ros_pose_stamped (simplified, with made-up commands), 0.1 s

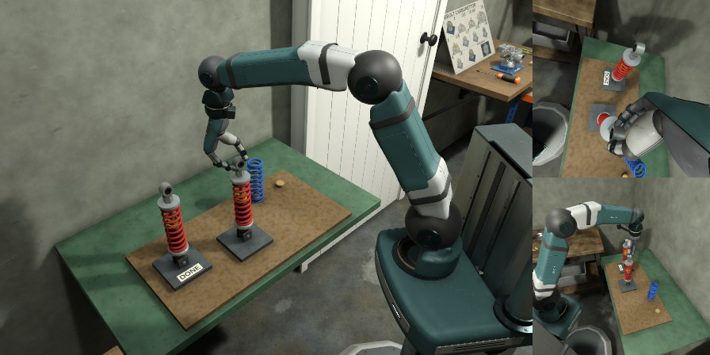R 458 -271 303, -60 3 -80, 80 -4 -60, 23, tips 14 26 124, 21 63 125, 4 65 125. Base. Camera 477 624 928, -8 -79 -60, -99 12 -2
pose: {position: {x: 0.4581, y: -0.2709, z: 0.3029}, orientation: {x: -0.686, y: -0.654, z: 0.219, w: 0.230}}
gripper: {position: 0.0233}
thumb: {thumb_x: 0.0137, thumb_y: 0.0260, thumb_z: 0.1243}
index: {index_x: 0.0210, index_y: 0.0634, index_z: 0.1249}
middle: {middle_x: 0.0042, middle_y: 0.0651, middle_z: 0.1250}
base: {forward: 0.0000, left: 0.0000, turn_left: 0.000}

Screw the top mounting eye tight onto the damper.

pose: {position: {x: 0.4587, y: -0.2725, z: 0.3023}, orientation: {x: -0.822, y: -0.472, z: 0.158, w: 0.276}}
gripper: {position: 0.0086}
thumb: {thumb_x: 0.0161, thumb_y: 0.0382, thumb_z: 0.1214}
index: {index_x: 0.0208, index_y: 0.0584, index_z: 0.1233}
middle: {middle_x: 0.0046, middle_y: 0.0611, middle_z: 0.1237}
